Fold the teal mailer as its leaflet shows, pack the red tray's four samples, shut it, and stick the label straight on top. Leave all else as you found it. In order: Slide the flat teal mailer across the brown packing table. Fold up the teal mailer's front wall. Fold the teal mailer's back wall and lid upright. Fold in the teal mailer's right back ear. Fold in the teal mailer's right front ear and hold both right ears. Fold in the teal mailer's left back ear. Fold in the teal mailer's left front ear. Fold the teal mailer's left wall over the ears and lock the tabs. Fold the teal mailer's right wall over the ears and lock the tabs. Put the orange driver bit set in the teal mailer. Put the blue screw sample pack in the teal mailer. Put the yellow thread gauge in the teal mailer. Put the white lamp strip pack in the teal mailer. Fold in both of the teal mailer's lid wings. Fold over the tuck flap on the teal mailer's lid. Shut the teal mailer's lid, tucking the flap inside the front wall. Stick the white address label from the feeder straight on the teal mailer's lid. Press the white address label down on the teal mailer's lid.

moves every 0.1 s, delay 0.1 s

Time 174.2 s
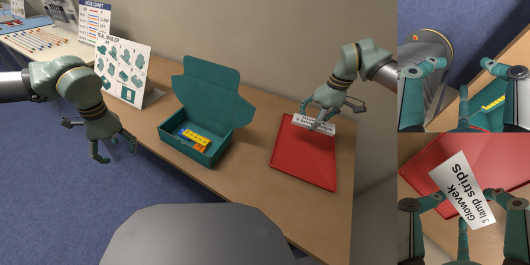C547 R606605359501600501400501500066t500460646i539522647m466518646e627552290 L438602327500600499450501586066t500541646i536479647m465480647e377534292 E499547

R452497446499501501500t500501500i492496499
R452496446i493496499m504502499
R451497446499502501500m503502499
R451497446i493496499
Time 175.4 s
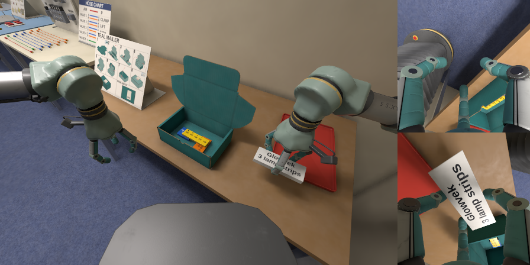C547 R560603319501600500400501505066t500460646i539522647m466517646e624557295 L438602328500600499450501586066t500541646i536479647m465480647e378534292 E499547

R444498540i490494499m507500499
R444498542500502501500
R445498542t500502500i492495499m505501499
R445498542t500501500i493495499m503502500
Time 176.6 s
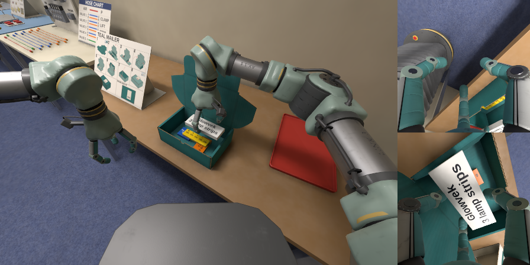C547 R504604361500600499400500509066t500460646i539522647m466517646e562554325 L438602327500600499450501586066t500541646i536479647m465480647e378534291 E499547

R492546509t500501500i492495499m504501500
R499544504t500500499i493496499m502502500
R501535501i494496499m501503500
R501525499501500500500t500499500
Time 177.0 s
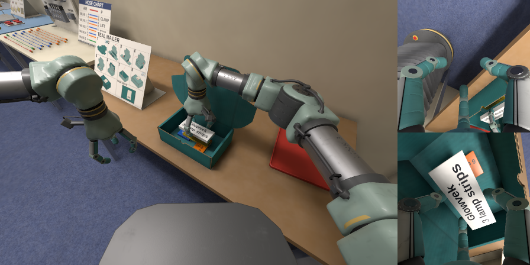C547 R500619365500600499400500509067t500459646i539522647m466517646e558563325 L438602327500600499450501586066t500541646i536479647m465480647e378534291 E499547

R501514498t500502500i492495499m505501499
Rt500504499i489493498m508499498
Rt500505499
Rm507500499
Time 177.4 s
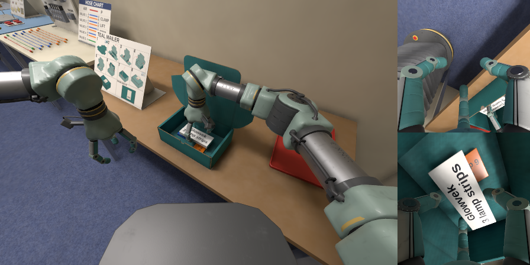C547 R500624365500600500400500509066t500460646i540522647m466517646e558566325 L438602327500600499450501586066t500541646i536479647m465480647e378534291 E499547

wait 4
R502498499t500503500i489494498m506501499
R503498500
hold
Ri490494499m505502500
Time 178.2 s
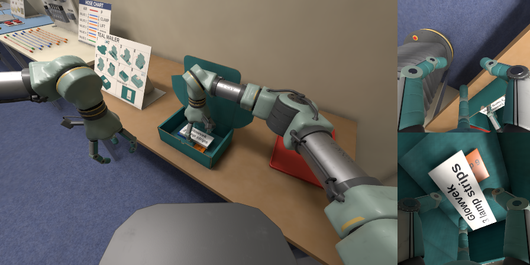C547 R500624365500600500400500509066t500460646i540522647m467517646e558566325 L438602327500600499450501586066t500541646i536479647m465480647e378534291 E499547

Rt500502500i491495499m504502500
Ri492495499m503502500
Rt500501500i492496499m502500500
R501499498
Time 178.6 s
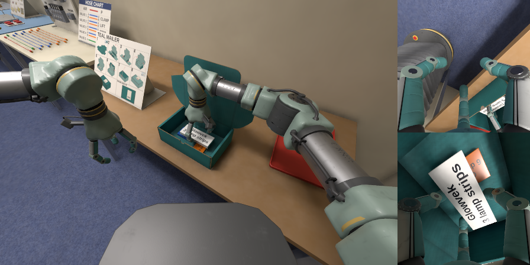C547 R501624365500600500400500509067t500460646i540522647m466518646e559565325 L438602327500600499450501586066t500541646i536479647m465480647e378534291 E499547

Rt500499500i495498499m499502500
Rt500496500i498500500m496504500
Rt500495500i500501500m495505500
Rt500495500m495506500
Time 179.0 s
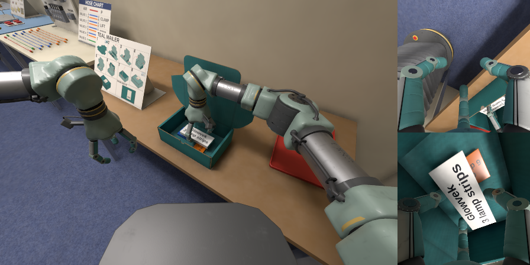C547 R501624365500600500400500509072t500456646i540523647m463520646e559566325 L438602327500600499450501586066t500541646i536479647m465480647e378534291 E499547

Rt500496500m496505500
Rt500496500i502501499m495504500
Rm497502500
Ri502501500
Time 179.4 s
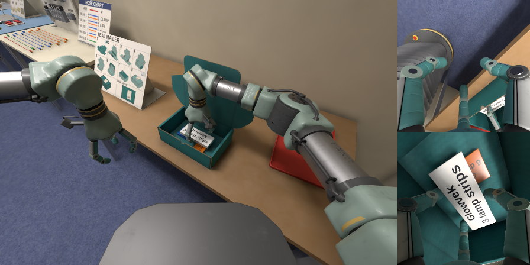C547 R501624365500600500400500509081t500452646i541524646m458525646e559566325 L438602327500600499450501586066t500541646i536479647m465480647e378534291 E499547

hold
Rt500497500i504502500m497501500
hold
Rt500497500m498501500
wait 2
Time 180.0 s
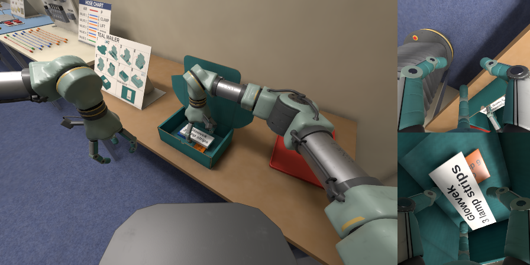C547 R501624365500600500400500509088t500448646i545526646m455526646e559566325 L438602327500600499450501586066t500541646i536479647m465480647e378534291 E499547

hold
R501490499t500502500i498499500m502499500
R500468498t500508499i490494499m510494499
R501448497t500505500i495497500m504498500e499472503
R503439495500498500500t500505500i494496500m506497500e503464502
R507446491500494500500t500513499i486492498m515492498e508467501
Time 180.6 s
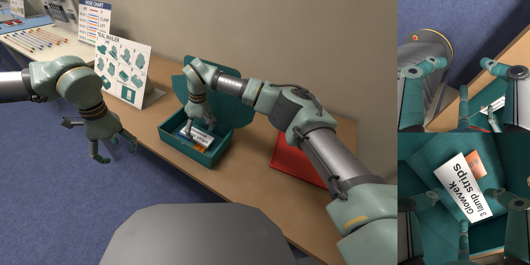C547 R501614365500600500400500509075t500454646i539523646m461522646e559558325 L438602327500600499450501586066t500541646i536479647m465480647e378534291 E499547

R513461485500488500500t500501500i498499500m502499500e515475501
R518477480500483500500t500509499i489494498m510494498
R523489475500479500500t500498501i504502501m495502501
R526496473500477500500
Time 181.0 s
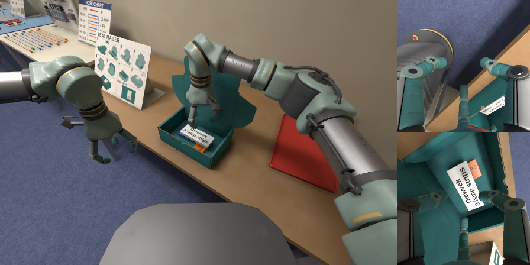C547 R505602361500600500400500496058t500461646i531518645m469518645e567551325 L438602327500600499450501586066t500541646i536479647m465480647e378534292 E499547

R527499472500476500500
R527500472499475500500
R526500471499475500500
R526500471499475500500
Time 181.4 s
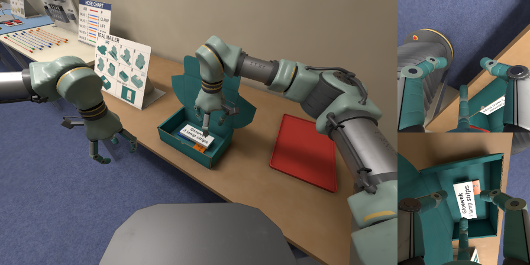C547 R513601352500600500405500468065t500459647i535520646m465520646e578551323 L438602327500600499450501586066t500541646i536479647m465480647e378534291 E499547

R527500471500475500500
R527500472500476500500
R527500472500476500500
R527500472499476500500
